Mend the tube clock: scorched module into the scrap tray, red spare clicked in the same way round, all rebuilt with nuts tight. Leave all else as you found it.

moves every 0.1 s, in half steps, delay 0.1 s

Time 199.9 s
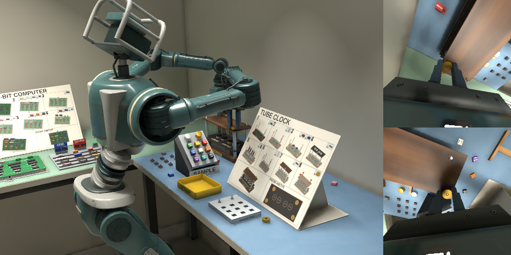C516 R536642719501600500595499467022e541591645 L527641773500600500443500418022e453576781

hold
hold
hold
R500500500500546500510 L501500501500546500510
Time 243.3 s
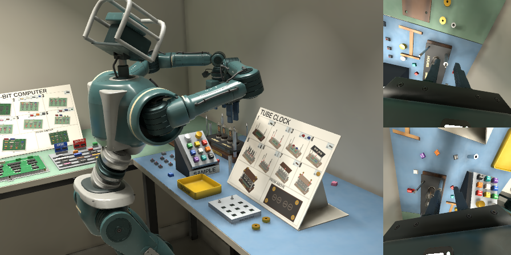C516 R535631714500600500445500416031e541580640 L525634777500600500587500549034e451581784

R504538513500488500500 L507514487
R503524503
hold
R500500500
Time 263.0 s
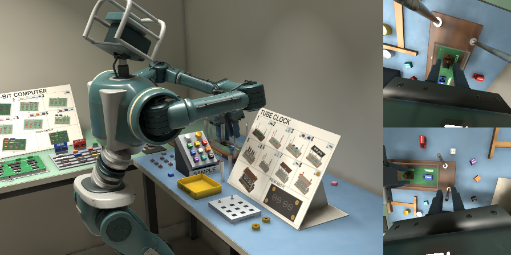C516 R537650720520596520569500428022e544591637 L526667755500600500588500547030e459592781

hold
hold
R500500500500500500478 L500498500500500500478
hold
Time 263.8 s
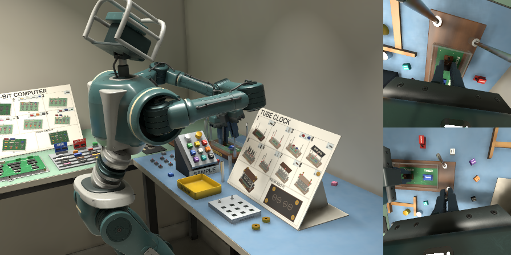C516 R537650720520596519569500428006e544591637 L526668755500600500588500547016e459593781

hold
R500506503
R501514504
R501520504
R503526506
R503528506
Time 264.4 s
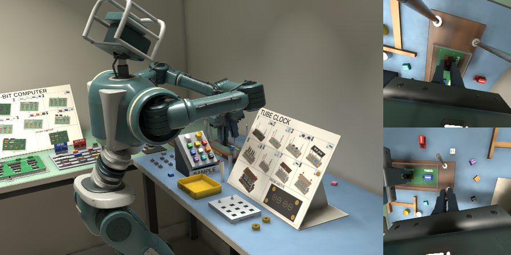C516 R537650720520596519569500428006e544591638 L526668755501600500588499547016e459593781

hold
hold
L500492500
L500484500
L500478500
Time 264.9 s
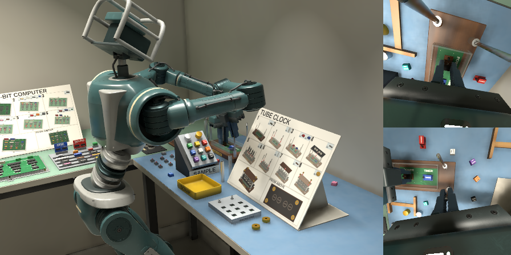C516 R537650720521596519569500428006e544591638 L526668755501600500588499547016e459593781

L503480503
L503476503
L503474503e499482499
L503482503e499484499
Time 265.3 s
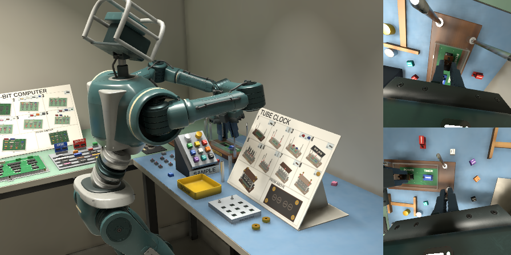C516 R537650720521596520569500428006e544591638 L526663755501600500588499547016e458591781

hold
hold
hold
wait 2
L504506504
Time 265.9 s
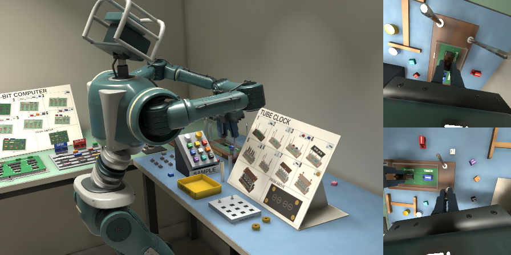C516 R537650720521596520569500428006e544591638 L526660755501600500588499547016e458589781

hold
hold
hold
R501514504
R499504501499500501520
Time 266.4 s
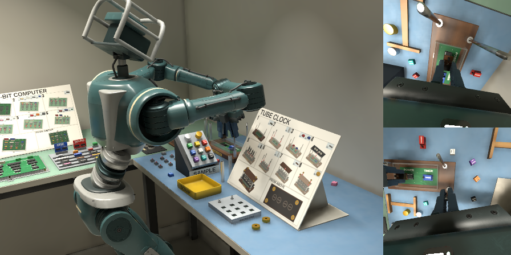C516 R537650720521596520569500428006e544591638 L526660755501600500588499547016e458589781

R499500501
hold
L500500500
hold
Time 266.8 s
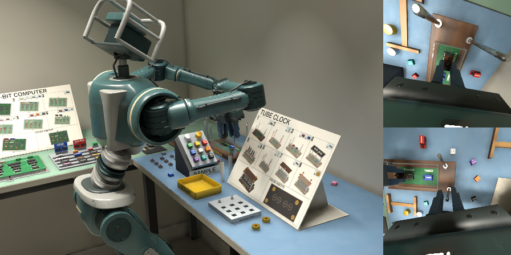C516 R537650720520596519569500428024e544591638 L526661756500600500588500547016e458589781

hold
R500496500
R500476500
R501450499 L500496500
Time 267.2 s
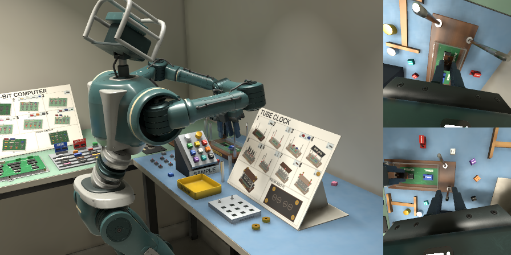C516 R537650720520596519569500428026e544591638 L526661756500600500588500547016e458589781

R501426496 L500472500
R501414487500506503500 L500440497
R506424455500520508500 L499410490
R510444422499534513503 L496394482e494448491
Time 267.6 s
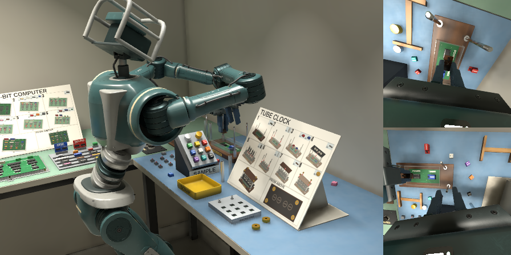C516 R537633718519596519567501425026e544584636 L526652755501600500588499547016e457587781

R513456405498540516500 L490392462e496444487
R510456402498542516500 L485400439e502446482
R510456402497542514500 L478420415
R512458404496542513500 L474440397
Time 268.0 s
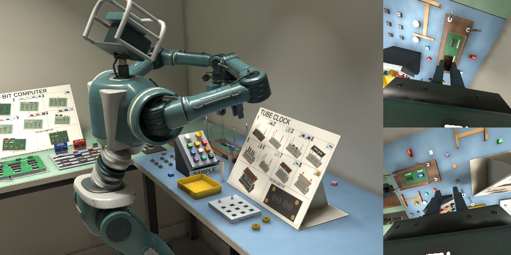C516 R539623698514598514542507409029e545580620 L524630745501600500588499547016e456576779

R512458404496542513500e491482419 L470466381
R512458404496544513500 L468488374
R512462401493544513503 L465506371e540476455
R512470401493544513500 L465516368e546480447
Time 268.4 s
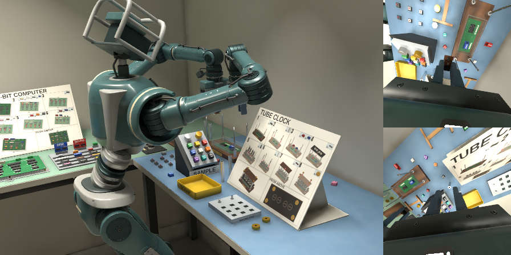C516 R541614678508599508511507401029e543576603 L517624720500600501588499547016e461569772

R512490401493544510500 L465522368e548484441
R512516404491542508500 L465524368e553486428
R510550428493532507500 L464524370e553488420
R506576455496520504500 L465526371e551492413
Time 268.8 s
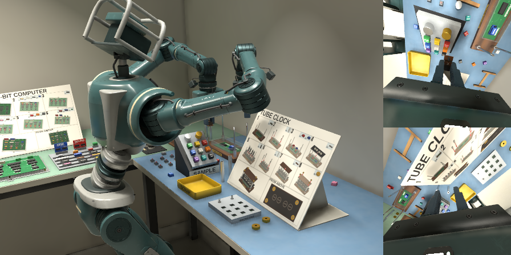C516 R544616656501600501478501403032e538580583 L508630689500600501588499547016e474564754

R503576480497510503500 L467536378e550500408
R500558494 L470548384e546510407
R500530500 L474566399e540522413
R500510500 L479584422e536532422
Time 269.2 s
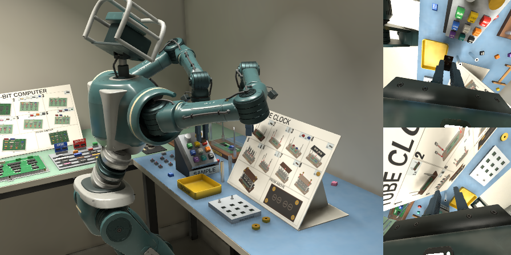C516 R544628653500600500473500404032e538585580 L502638666500600501588500547016e482564739

L488600453e530542445
L494606480e526548466
L500600497e520546480
L500584500e516542485
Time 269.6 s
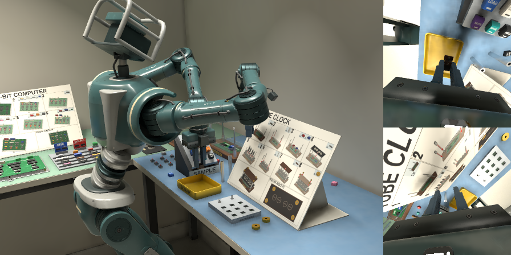C516 R544629653500600500473500404032e538585580 L499659658500600500588500547016e489573726

L500560500e513544496
L500542500e511550506
L501534501e508548511
L501530501e507546510
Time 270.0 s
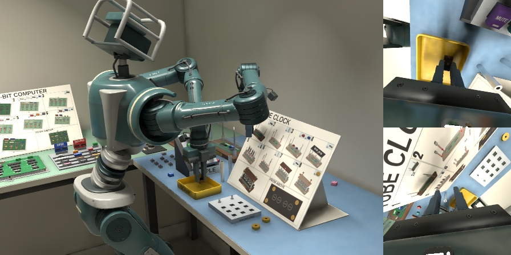C516 R544629653500600500473500404032e538585580 L499672658500600500588500547016e492585725

L500518500e504530507
hold
hold
hold
hold
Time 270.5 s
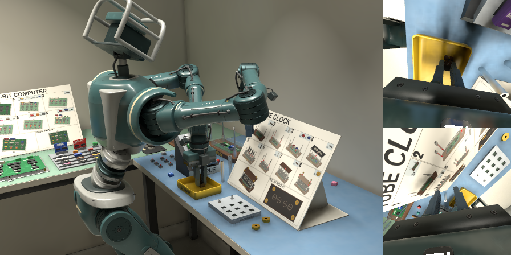C516 R544629653500600500473500404032e538585580 L500674658500600500588500547016e493589726

L500504500
L500506500
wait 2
L500506500500500500518
hold
L500506500
hold
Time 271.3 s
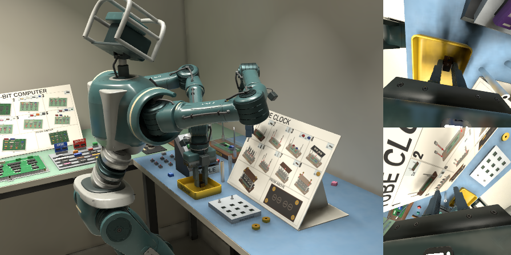C516 R544629653500600500473500404032e538585580 L500675658500600500588500547027e493589726

hold
hold
L500484500
L500458500
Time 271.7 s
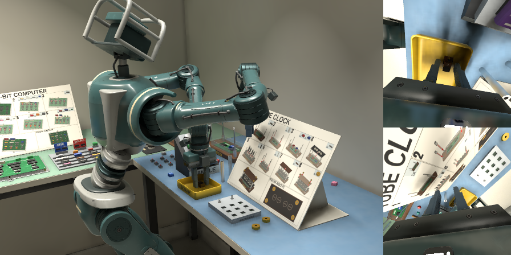C516 R544629653500600500473500404032e538585580 L500674658500600500588500547034e493589726

L500428500
L500406500
L500392508500496500500
L501388521500492500500e477440534
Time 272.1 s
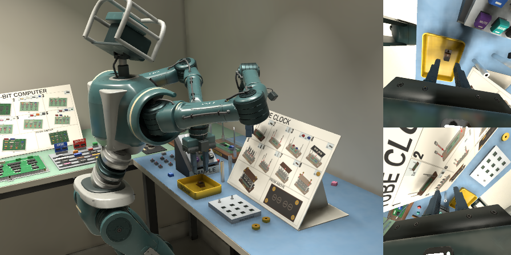C516 R544629653500600500473500404032e538585580 L499655658500600500588500548034e490580730

L503402551500482500500e469442556
L504424589500470500500e457456585
L511444616501460501503e449470604
L522458627501456501500e441482603
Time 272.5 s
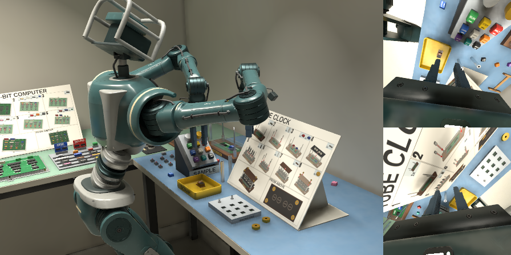C516 R544629653500600500473500404032e538585580 L500639672501600500579499561034e485571741

L536466627501452501500e439488594
L550468625500450500500e442494577
L560466621500448500500e449496562
L563466618501450501500e459498546
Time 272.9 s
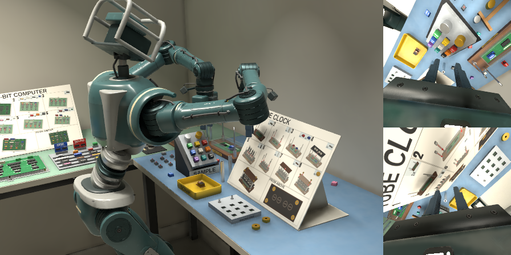C516 R544629653500600500473500404032e538585580 L509631698501600499553500585037e472568761

L564466616501450501500e467498532
L566464615503450500500e474498522
L567464616503450500500e484498513
L569464615501450499500e496498504
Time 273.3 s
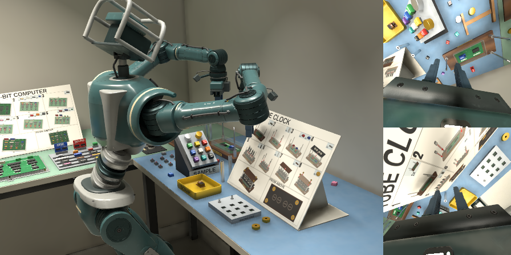C516 R544629653500600500473500404032e538585580 L523623723500600500518500598037e464568769

L574466609501450499500e510498490
L583466604501450499500
L582474588503456500500
L576488565503464500500
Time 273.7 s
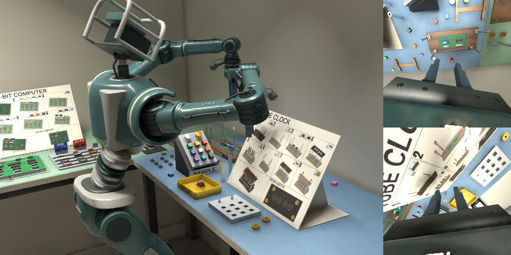C516 R544629653500600500473500404032e538585580 L541615748500600499477501597037e469569765

L570498548501470499500
L565522540501474499500
L555570533501480499500
L542614523503486500500
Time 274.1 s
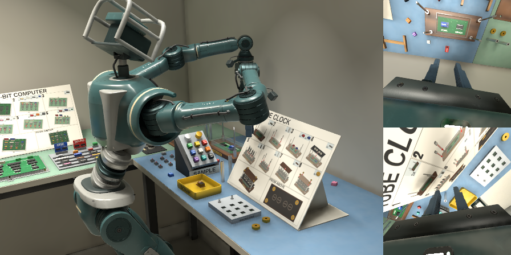C516 R544629653500600500473500404032e538585580 L553618757500600499460501592037e478574757

L528636514503490500500e524566490
L517638506e514562500
L508634503501498499500e506562506
L506620500
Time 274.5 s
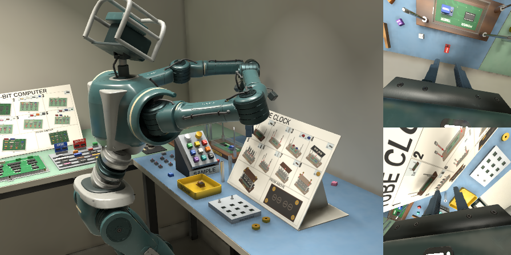C516 R544629653500600500473500404032e538585580 L558645760499600500454500589037e484588753

L501590499
L501556499
L500526500
hold
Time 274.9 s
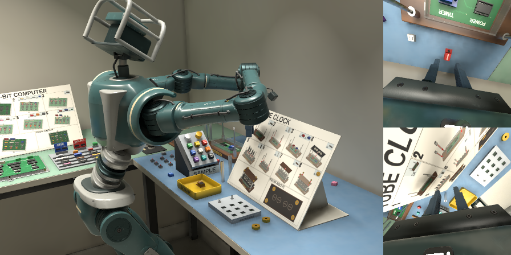C516 R544629653500600500473500404032e538585580 L559663760500600500454500589037e485598753

hold
hold
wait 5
L499498499
L497496497
